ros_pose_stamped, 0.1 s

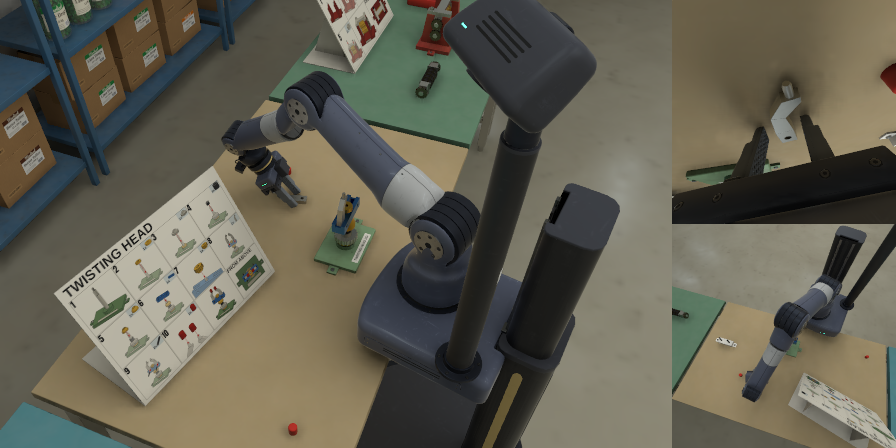R 527 -142 16, -52 -23 -82, 42 -91 -1, 41. Base. Camera -175 802 1152, 35 -59 -73, -85 -52 0
pose: {position: {x: 0.5270, y: -0.1424, z: 0.0158}, orientation: {x: 0.932, y: 0.208, z: -0.291, w: 0.059}}
gripper: {position: 0.0414}
base: {forward: 0.0000, left: 0.0000, turn_left: 0.000}

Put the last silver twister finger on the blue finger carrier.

pose: {position: {x: 0.5270, y: -0.1426, z: 0.0152}, orientation: {x: 0.932, y: 0.208, z: -0.290, w: 0.059}}
gripper: {position: 0.0014}
base: {forward: 0.0001, left: 0.0001, turn_left: 0.000}
